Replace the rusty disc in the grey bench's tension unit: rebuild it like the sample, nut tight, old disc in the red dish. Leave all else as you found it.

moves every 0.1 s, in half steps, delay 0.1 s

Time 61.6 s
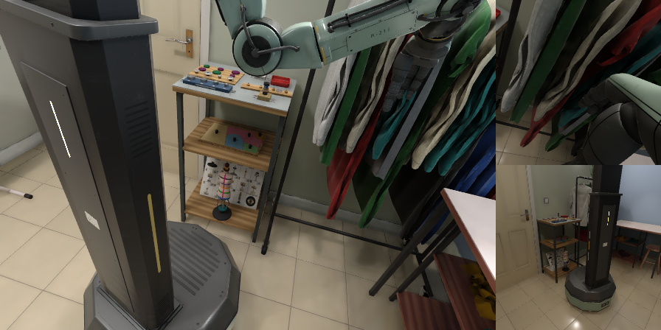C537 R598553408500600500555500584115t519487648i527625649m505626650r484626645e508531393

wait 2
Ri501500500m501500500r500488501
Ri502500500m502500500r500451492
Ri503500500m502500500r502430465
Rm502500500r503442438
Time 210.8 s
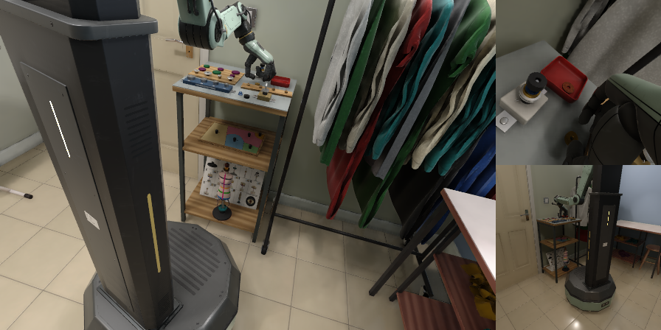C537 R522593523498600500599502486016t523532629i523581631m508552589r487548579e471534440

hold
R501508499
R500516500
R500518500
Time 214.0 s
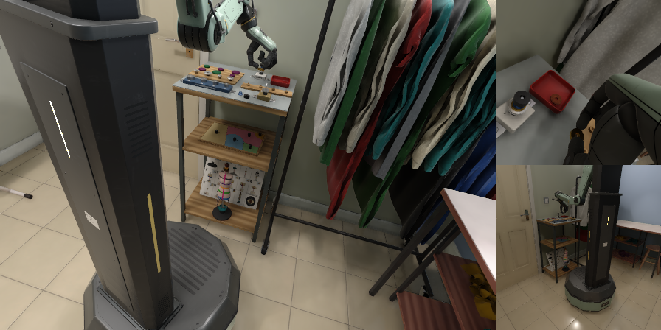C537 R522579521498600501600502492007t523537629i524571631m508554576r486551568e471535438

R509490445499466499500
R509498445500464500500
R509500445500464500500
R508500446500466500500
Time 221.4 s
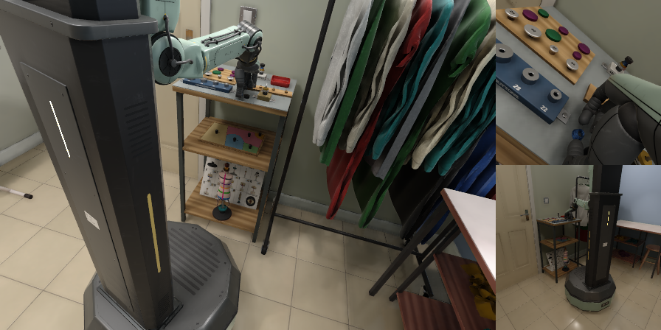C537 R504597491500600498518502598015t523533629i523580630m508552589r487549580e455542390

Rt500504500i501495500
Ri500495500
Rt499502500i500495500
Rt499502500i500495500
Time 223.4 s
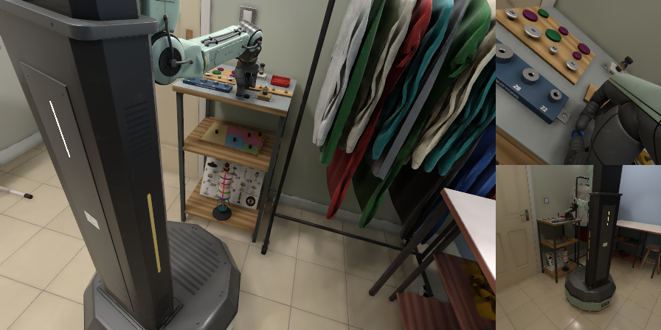C537 R504597491500600498518502598003t523538629i524569631m508553577r487550569e455542390

hold
R500496500
R500494500
R500494500
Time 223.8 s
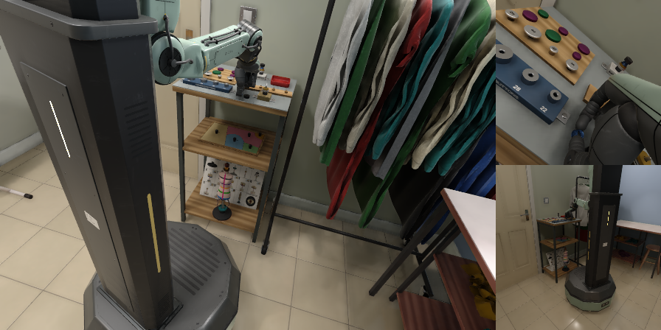C537 R504597491500600498518502598004t523539629i524569631m508554576r487551568e455542390

R500494500
hold
hold
hold
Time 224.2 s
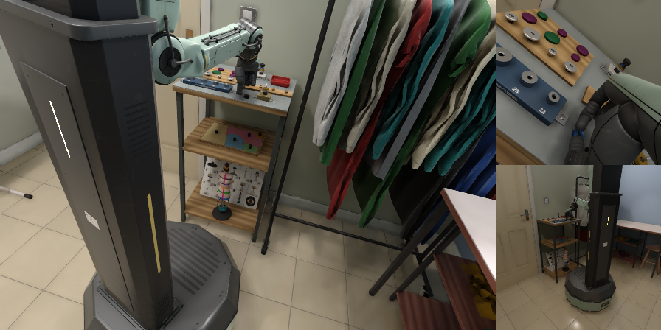C537 R504596491500600498518502598004t523539629i524569631m508554576r487551568e455542390

R500492500
R500482500
R500468500
R501454501
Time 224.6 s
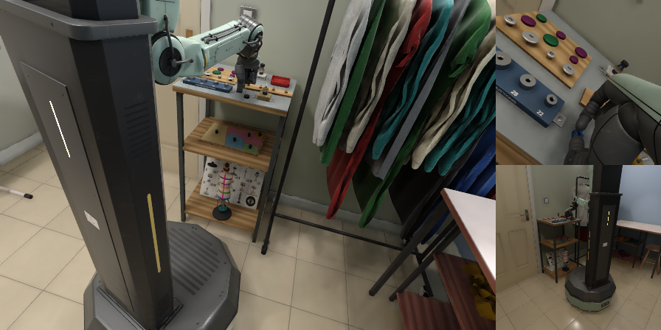C537 R504593491500600498518502598004t523539629i524569631m508554576r487551568e455542390

R508436500
R520428497
R547446495
R575470492
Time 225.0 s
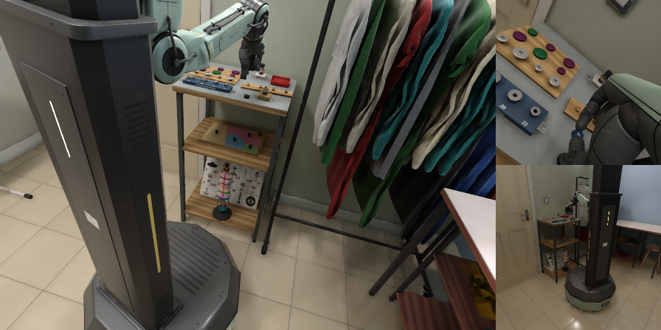C537 R507579490500600499518501598004t523539629i524569631m508554576r487551568e456542393

R585488491
R578498492
R556508494
R532516495
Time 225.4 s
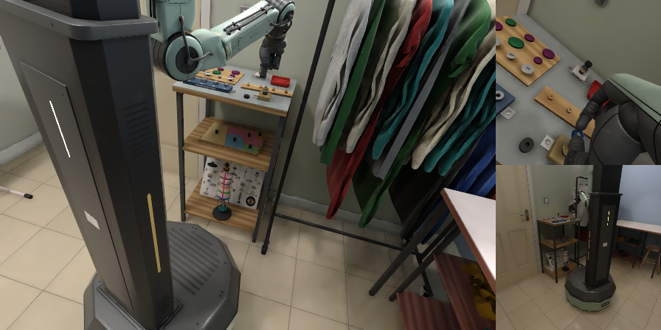C537 R524577489500600498518502598004t523539629i524569631m508554576r487551568e463542402

R513518498
R503516500
hold
hold
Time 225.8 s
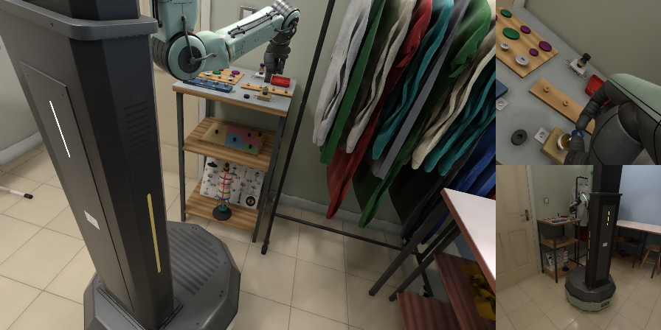C537 R527581488500600498518502598004t523539629i524569631m508554576r487551568e465542403

hold
R499504499
R499508499
R497510500
R499512501
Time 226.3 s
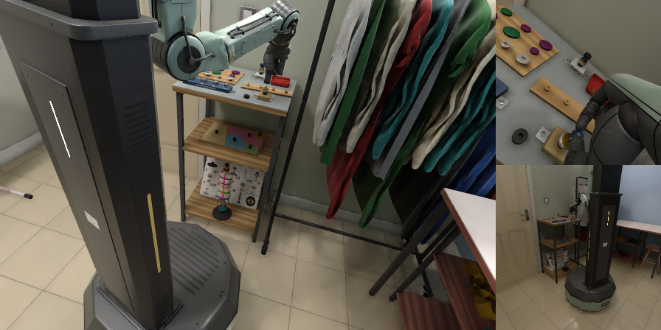C537 R527582488500600498518502598004t523539629i524569631m508554576r487551568e464542403

R500516500
R500518500
R500514500
R500510500
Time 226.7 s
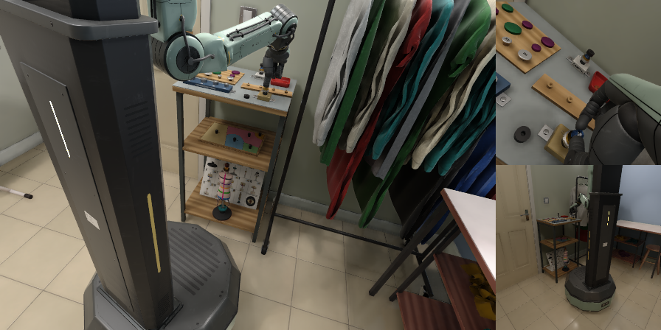C537 R527585488500600498518502598004t523539629i524569631m508554576r487551568e464542402

R500506500
hold
hold
Rt500506497i501495497r500501500
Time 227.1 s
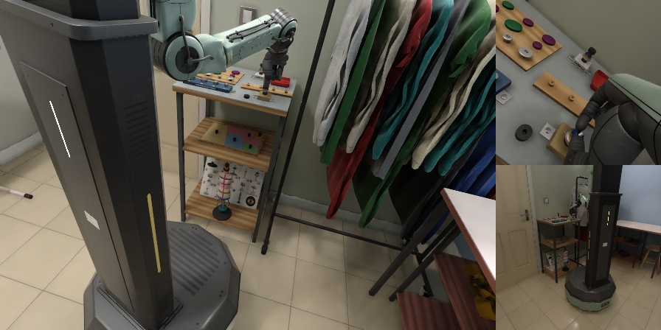C537 R527586488500600498518502598004t523539629i524569631m508554576r487551568e463542402

Rt500502499i500498499
Rt500499500i500501500r500499500
Rr500499500
Rt500498500i500501500
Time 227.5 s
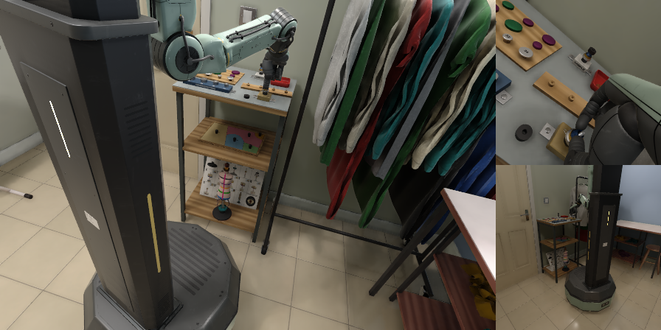C537 R527586488500600498518502598004t522538629i524569631m508554576r487551568e463542402

Ri500502500
Rt500497500i499505500m500499503r500499502
Rt500495500i499508500m500499507r500499506
Rt500495500i499508500m500498509r500499506
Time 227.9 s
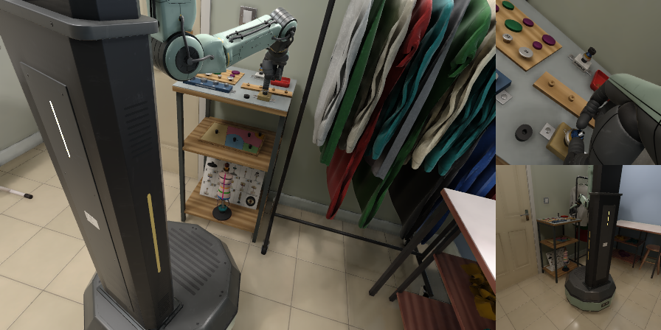C537 R527586488500600498518502598009t522536629i524573631m508553578r487550569e463542402

Rt500498500m499500507r500499507
Rm499500506r500499506
Rt500501500
Ri500500499r500500503
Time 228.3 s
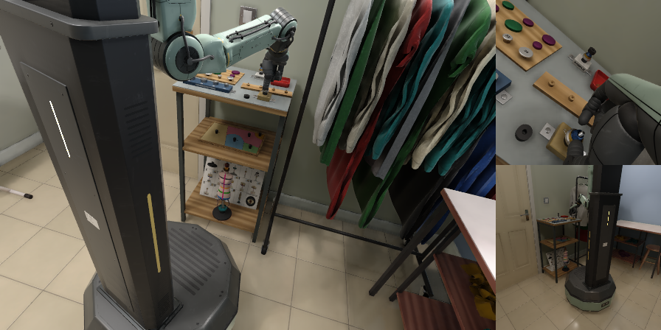C537 R527586488500600498518502598014t522533629i523580631m508552588r487548578e463542402

hold
Rm500501501
R500498500t500498500i500502500
R500492500
R499482499500498500500
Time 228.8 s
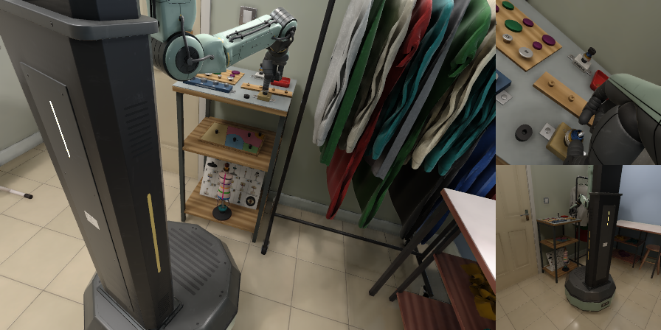C537 R527586488500600498518502598016t522532629i523581630m508553589r487548580e463542402

R490468499500492500500
R480458497501486501500
R467466496501478501500
R456482493500470500500
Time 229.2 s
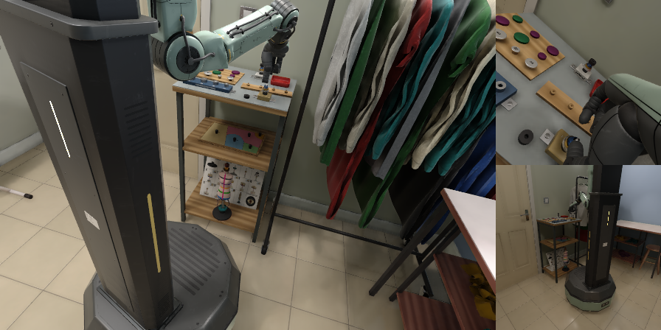C537 R524579488500600499510501600017t522531629i523582630m508553590r487548580e464542402

R452494495500466500500
R452504495501466501500
R458528495501470501500
R466550495501476501500
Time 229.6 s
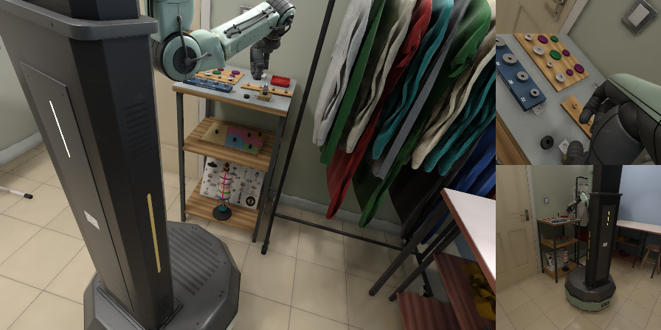C537 R513578486501600500485500599017t522531629i523582630m508553590r487548580e462542401

R480558497500486503500
R494554500
R503542500500500500500
R501526499
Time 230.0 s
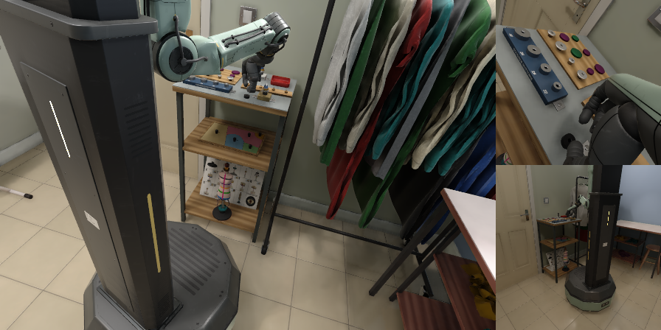C537 R510591486500600500476500597017t522531629i523582630m508553590r487548580e460542399

hold
R500502500
hold
hold
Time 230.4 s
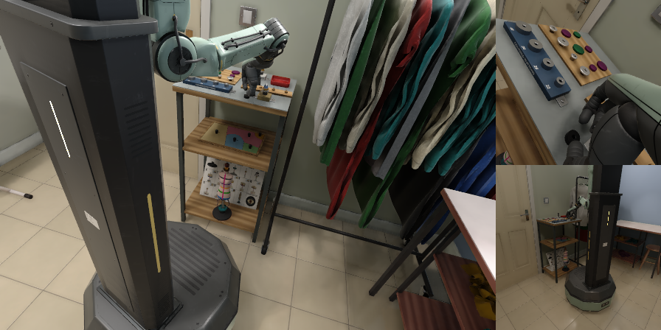C537 R510593486500600500476500597017t522531629i523582630m508553590r487548580e460542399

R500504500
R500510500
R500516500
R500518500
R500514500
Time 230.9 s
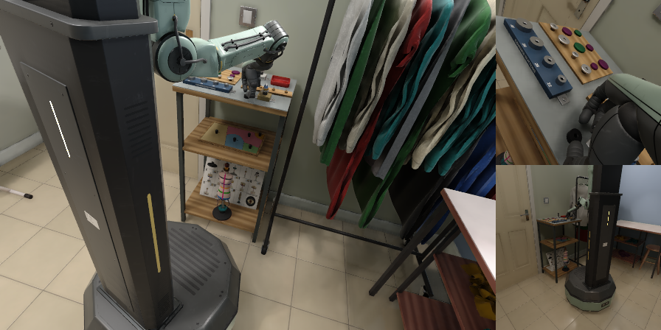C537 R510595486500600500476500597017t522531629i523582630m508553590r487548580e460542399

R500510500
R500506500
hold
hold
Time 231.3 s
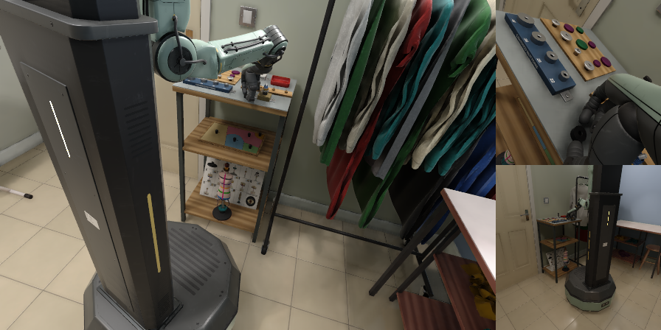C537 R510597486500600500476500597017t522531629i523582630m508553590r487548580e460542399

Rt500504500i500497500
Rt500505500i500495500
hold
Ri501495500
Ri501495500
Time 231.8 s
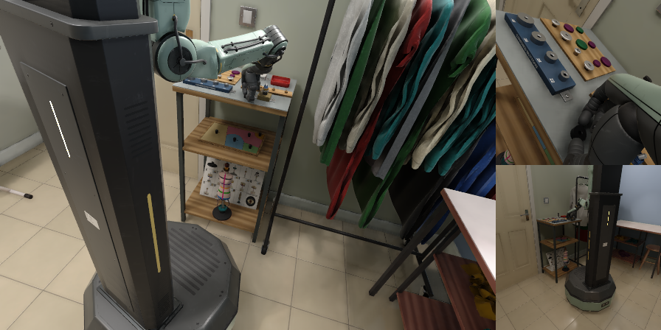C537 R510597486500600500476500597011t522535629i523578631m508553590r487548580e460542399

Rt500502500i501495500
Rt500499499i500499499
Rt500503498i500497498m500500498r500500498
Rt501506497i501494497m500500496r500500496
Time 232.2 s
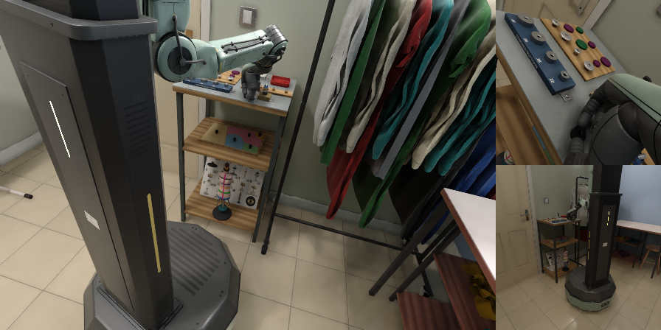C537 R510597486500600500476500597009t522536629i524574631m508553590r487548580e460542399

Rt501508497i501493497
Rt501508497i501492497m500500496r500500496
Rm500500496r500500497
Rt501508497r500500497
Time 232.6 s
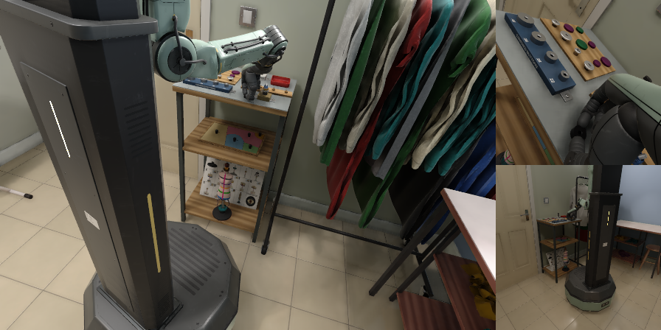C537 R510597486500600500476500597007t522537628i524573630m508553585r487548575e460542399

Ri502492496m500500496r500501497
Rr500501497
Rm501500496r500501497
R500496500
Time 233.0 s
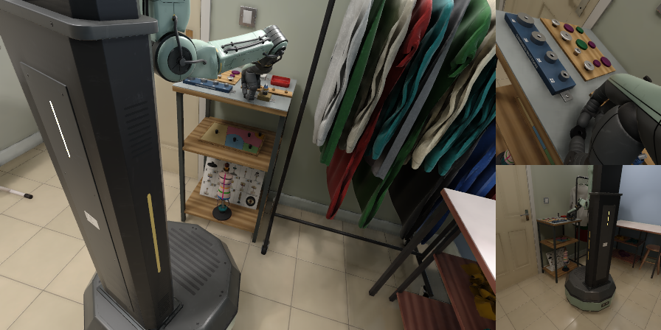C537 R510597486500600500476500597007t522538628i524573630m508553580r487549571e460542399

R500494500i501491496m500501497r500501498
R500492500
R500492500
Rm500500499r500501499
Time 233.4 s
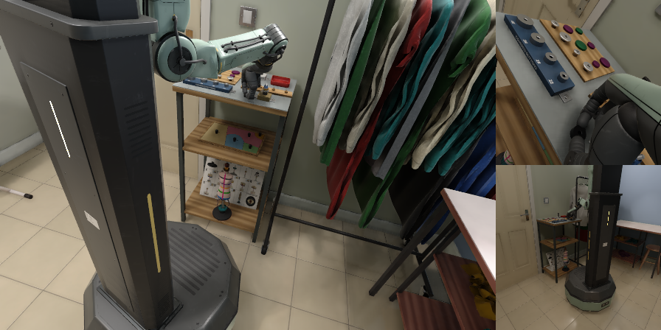C537 R510596486500600500476500597007t522538628i524573630m508554577r487550569e460542399

hold
hold
R500494500
R500484500
R500468500
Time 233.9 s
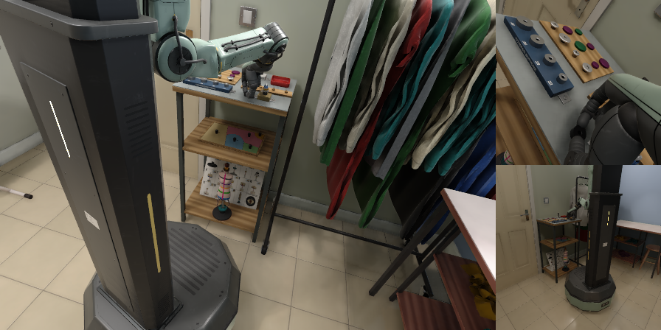C537 R510595486500600500476500597007t522538628i524573631m508554576r487551568e460542399

R501456501
R504440501500498500500
R513430501500494500500
R533444504499482501500
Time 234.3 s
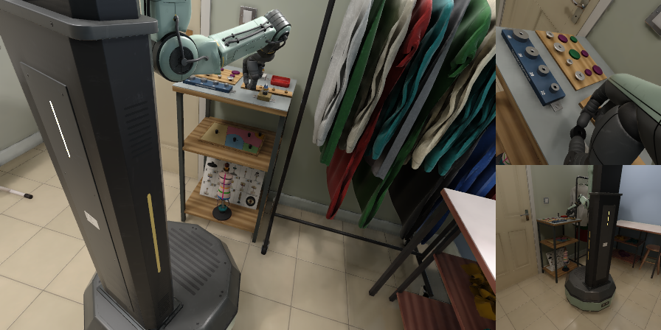C537 R510585486500600500476500597007t522537628i524573631m508554576r487551568e461542400

R550466506499472501500
R559484508499470501500
R559496508499470501500
R545508505500476500500
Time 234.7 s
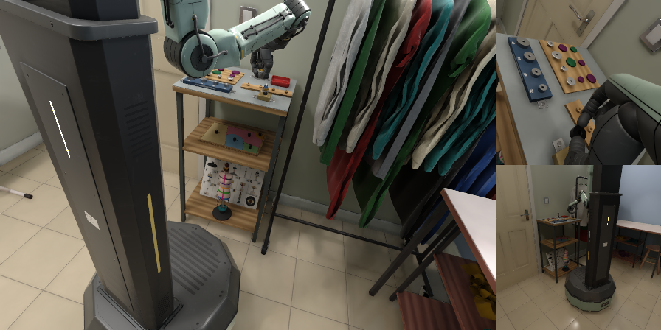C537 R520577487500600500459500591007t522537628i524573631m508554576r487551568e473541409

R528516503500484500500
R513518501
R503514500
R500508500
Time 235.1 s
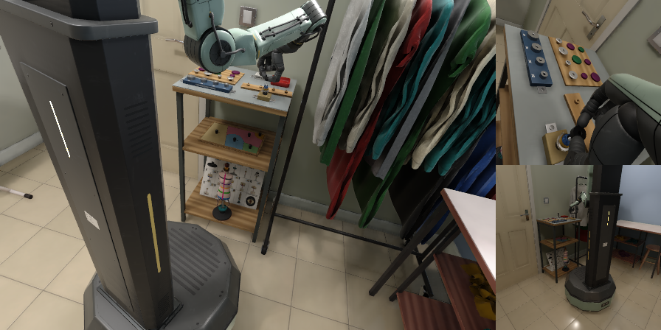C537 R527580488499600500447500585007t522537628i524573631m508554576r487551568e481540415

hold
hold
hold
R497502500
R497506500
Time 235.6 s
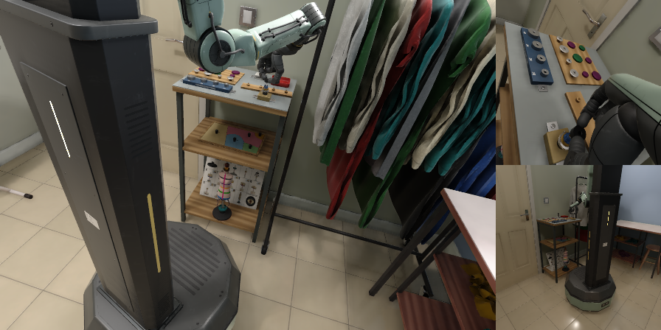C537 R527581488500600500447500585007t522537628i524573631m508554576r487551568e480540414

R500508500
R500508500
R500508500
R500506500
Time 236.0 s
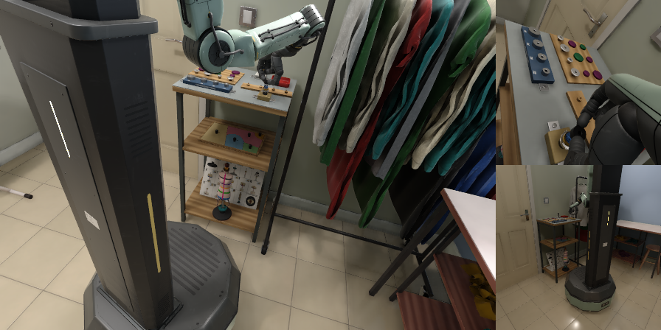C537 R527582488500600500447500585007t522537628i524573631m508554576r487551568e480540414

hold
hold
R500502500500524500500
R501502499500552500500
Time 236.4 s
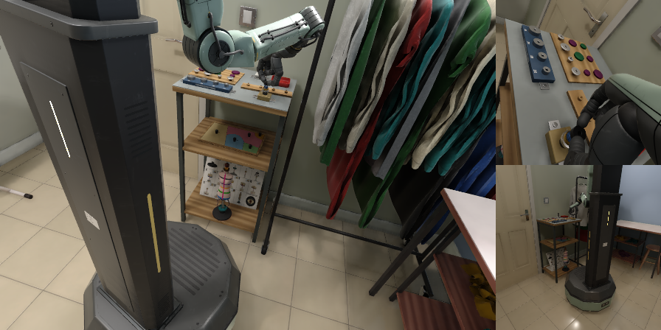C537 R527583488500600500447500585007t522537628i524573631m508554576r487551568e480540414

R500500497500568500500
R500500497501576499500
R500500497501574499500
R500502497500568500500
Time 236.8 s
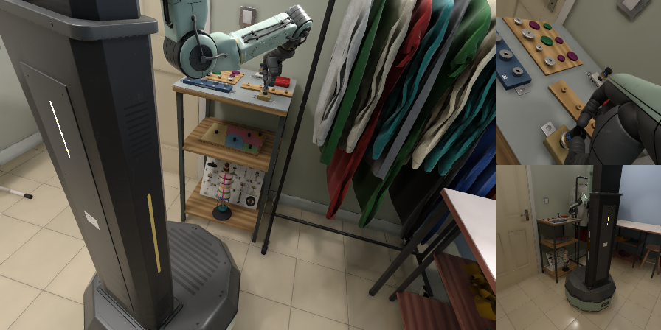C537 R527583488499600500492500600007t522537628i524573631m508554576r487551568e469542406

R499500499499564499500
R499500499500562497500
R499500499501558499500
R499500499501556499500
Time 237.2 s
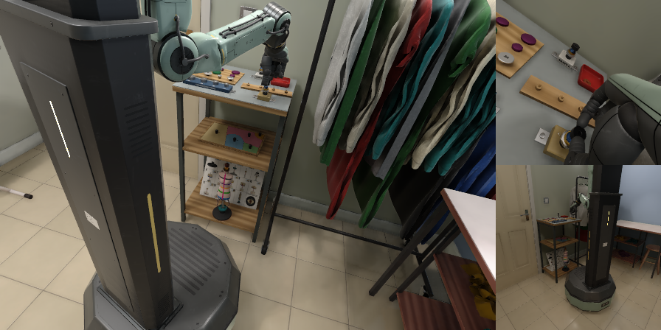C537 R527583488500600499536501593007t522537628i524573631m508554576r487551568e460542399

R499502499500556500500
R499502499500554500500
R499500499499554499500
R499500499499556499500t502507498
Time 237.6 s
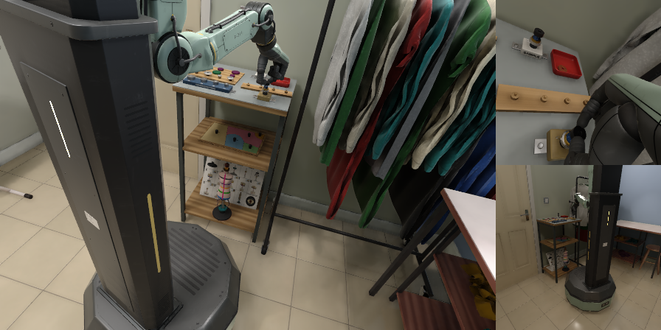C537 R527583487499600500575500566007t522537628i524573631m508554576r487551568e458542396

R499502499500556500500
R497502500500556500500
R497500500499552499500
R499498501499532499500
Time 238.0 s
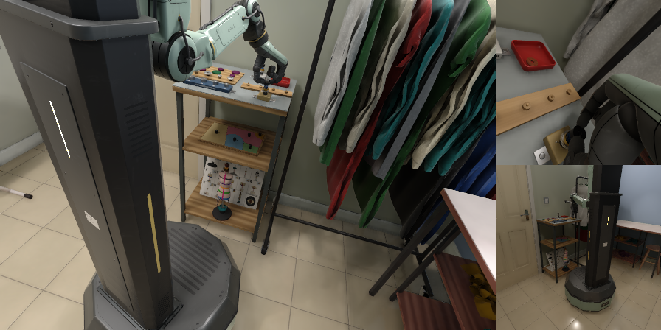C537 R527583487500600501596500529007t523537628i524573631m508554576r487551568e461542399

R499496501
hold
R499494501
hold
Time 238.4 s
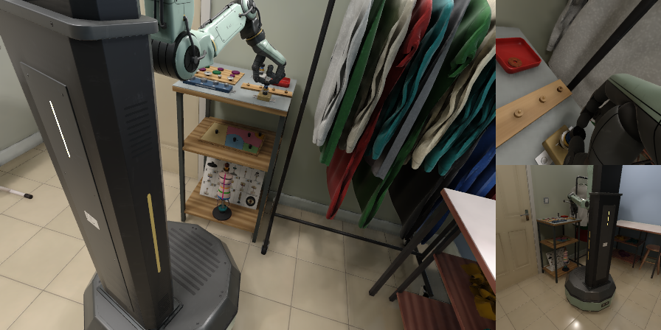C537 R527583487500600500599500515007t523537629i524573631m508554576r487551568e462542401

Rt501508497i502489494
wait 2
Rt501506498i501492496
R499498501t500502499i500498499
Rt500499500i500501500
R500500500
Rt500498500i500501500
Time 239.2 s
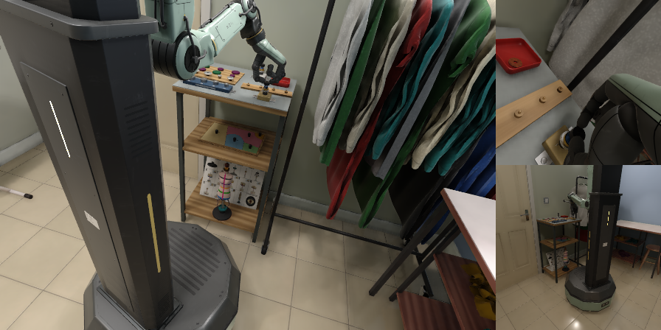C537 R527582487500600500599500515007t522537629i524573631m508554576r487551568e462542401

Ri500501500
Rt501496501i500504500
Rt500493501i499508500m500499505r500499504
Rt500495500m500498508r500499506
Rt499498499m500498509r500499506
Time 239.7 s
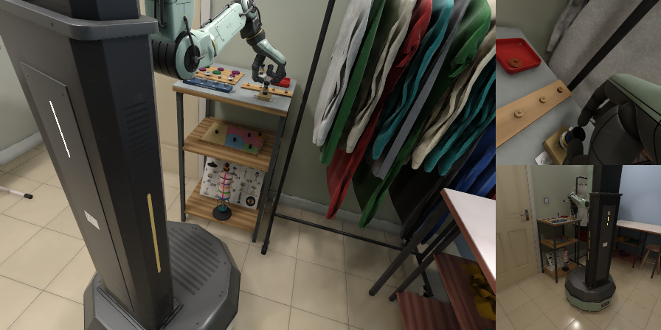C537 R527583487500600500599500515013t523534629i524577631m508554576r487551568e462542401

Ri500501499m500500507r500499506
Rm500501505r500499505
R499498501m500501504r500499504
R499490501r500499503
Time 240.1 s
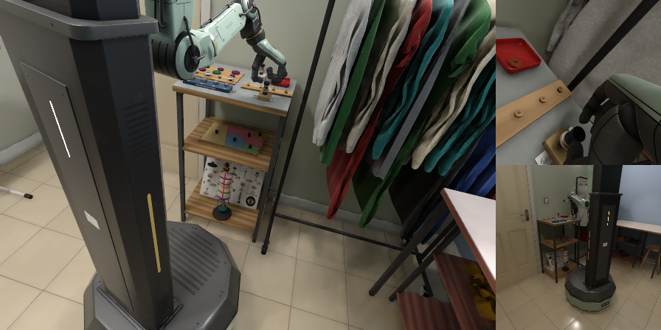C537 R527583487500600500599500515018t522530629i523582630m508552587r487549577e462542401

R499482501
R500478503
R500480503
hold
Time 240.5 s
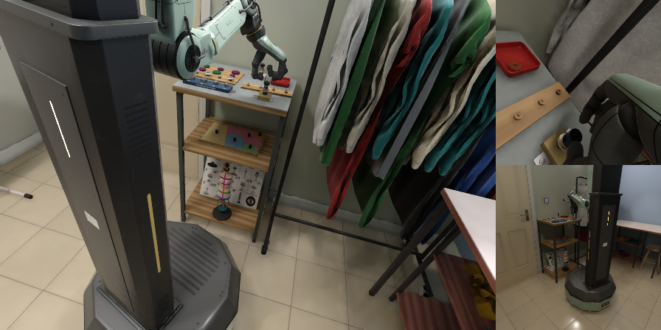C537 R527579487500600500599500515018t522530629i523582630m508553589r487548580e463542402

hold
hold
Rt500499502i500502503m500500501
Rt501492511i500511514m499502516
Rt501478519i501527519m498513539
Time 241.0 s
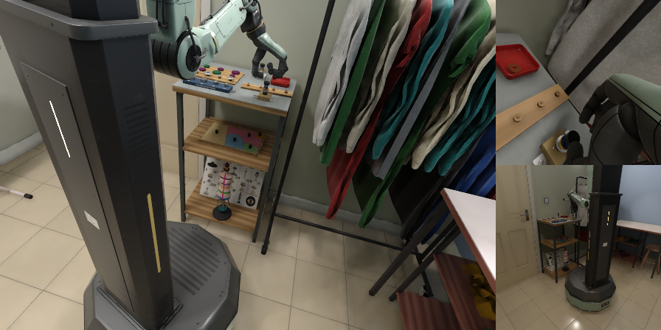C537 R527578487500600500599500515020t522529630i523584633m508552591r487548580e463542403

Rt500465516i506536513m499548554
Rt498467507i506528504m501561540
Rt497480500i506513499m502555517
Ri503504499m502530502
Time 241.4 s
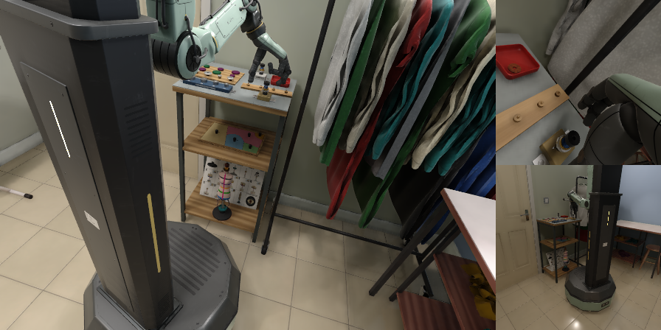C537 R527578487500600500599500515104t521492649i528624649m507605649r487548580e463542403

Ri502501500
Ri501499501m501500500
R500500500500488500500t500503501i500492501m500494500
R500500500500468500500t500506501i500489501m500490500
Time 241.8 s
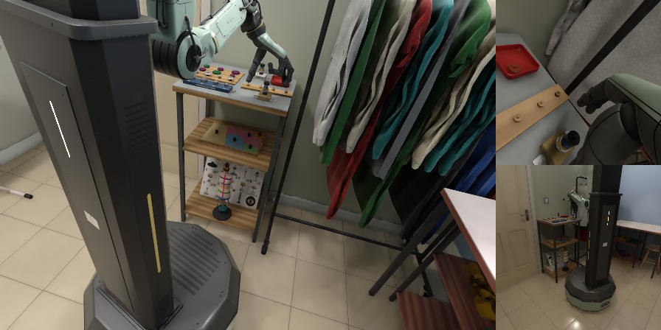C537 R527578488500600500599500517115t520488648i531624650m509623650r487548580e463542403

R500500500500452500500t500509501i500489500m500489500
R500502497500444500500t499510500i500490500m500489500
R501502499501442501500t499510500i500490500m500490500
R500504500501442501500t500510500i500490500m500490500
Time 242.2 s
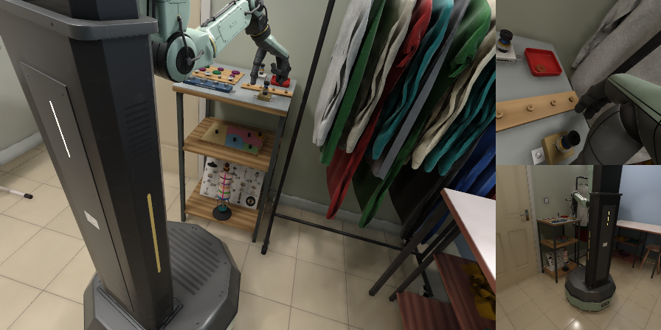C537 R527578487500600499585500552091t519499649i531609650m509609650r487548580e460542398

R500502500501442499500t500510500i500490500m500490500
R500502500501444499500t500510500i500490500m500489500
R500502500500444500500t500510500i500490500m500489500
R501502499500442500500t500510500i500489500m500489500
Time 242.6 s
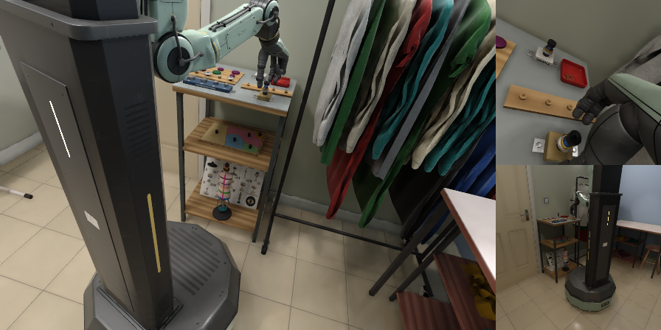C537 R527579488500600500555500583065t519512649i531595650m508596650r487548580e458542397

R501504499500442500500t500510500i500489500m500489500
R500504500499438501500t500510500i500494500m500495500
R500502500499434501500t500510500i500495500m500495500
R500502500500428500500t500501500m500498500
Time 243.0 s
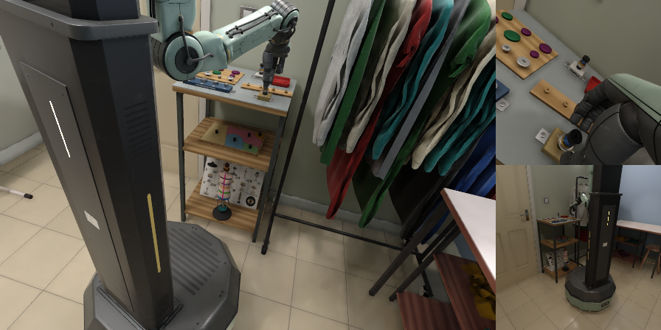C537 R527580488500600500511500599041t519524649i531584650m508584650r487548580e463542402

R500504500500424500500t500505499i500494499m500494499r500500498
R501504499499432501500t500502500i500499500m500499500r499500500
R501502499499448501500t500503500i500499500r500500501
R500500500499470501500t500502500i500502500r500500501
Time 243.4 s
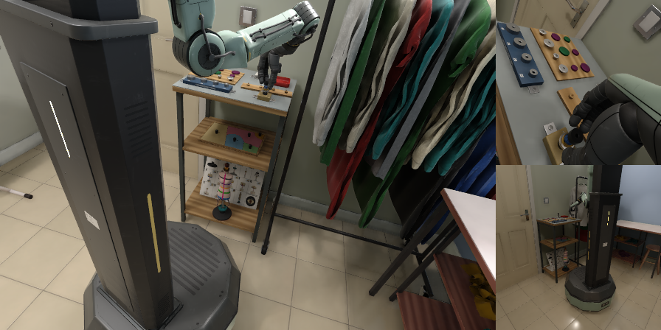C537 R527580487501600501460500592032t519529649i531580650m508581649r486548579e475541410

hold
hold
hold
hold
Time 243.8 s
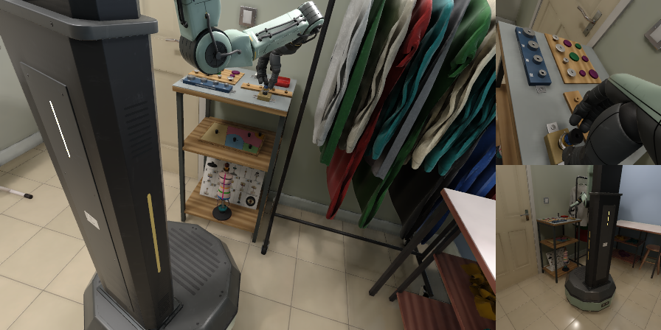C537 R527580487500600500452500588032t520530649i531581650m508581650r486548580e478540413

R506504514
R509506525
R503502525
R496498516
